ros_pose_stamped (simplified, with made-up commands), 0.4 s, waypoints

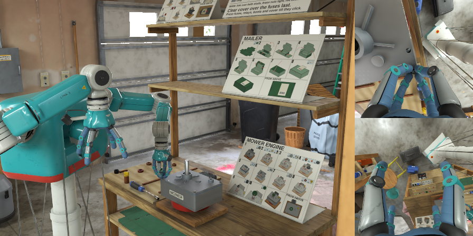R 388 -326 443, 0 1 -100, 0 100 1, 126, tips 0 -73 123, 72 0 123, 0 72 123, -72 0 123. L 347 246 157, 0 -1 -100, 0 -100 1, 10, tips 0 11 124, 12 0 123, 0 -12 124, -12 0 124. Base. Camera 906 -1187 751, -31 93 -21, 95 32 -2
right_pose: {position: {x: 0.3880, y: -0.3257, z: 0.4434}, orientation: {x: 0.000, y: 1.000, z: 0.003, w: 0.002}}
right_gripper: {position: 0.1261}
right_thumb: {thumb_x: 0.0000, thumb_y: -0.0726, thumb_z: 0.1232}
right_index: {index_x: 0.0724, index_y: 0.0000, index_z: 0.1233}
right_middle: {middle_x: 0.0000, middle_y: 0.0724, middle_z: 0.1233}
right_ring: {ring_x: -0.0724, ring_y: 0.0000, ring_z: 0.1233}
left_pose: {position: {x: 0.3468, y: 0.2459, z: 0.1575}, orientation: {x: 1.000, y: -0.001, z: -0.002, w: 0.003}}
left_gripper: {position: 0.0103}
left_thumb: {thumb_x: 0.0000, thumb_y: 0.0115, thumb_z: 0.1237}
left_index: {index_x: 0.0123, index_y: 0.0000, index_z: 0.1234}
left_middle: {middle_x: 0.0000, middle_y: -0.0123, middle_z: 0.1235}
left_ring: {ring_x: -0.0118, ring_y: 0.0000, ring_z: 0.1236}
base: {forward: 0.0000, left: 0.0000, turn_left: 0.000}

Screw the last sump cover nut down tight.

right_index: {index_x: 0.0723, index_y: 0.0000, index_z: 0.1233}
right_ring: {ring_x: -0.0723, ring_y: 0.0000, ring_z: 0.1233}
left_pose: {position: {x: 0.3468, y: 0.2460, z: 0.1576}, orientation: {x: 1.000, y: -0.001, z: -0.002, w: 0.003}}
left_gripper: {position: 0.0000}
left_thumb: {thumb_x: 0.0000, thumb_y: 0.0039, thumb_z: 0.1206}
left_index: {index_x: 0.0026, index_y: 0.0000, index_z: 0.1200}
left_middle: {middle_x: 0.0000, middle_y: -0.0027, middle_z: 0.1196}
left_ring: {ring_x: -0.0016, ring_y: 0.0000, ring_z: 0.1197}
base: {forward: 0.0000, left: 0.0002, turn_left: 0.000}
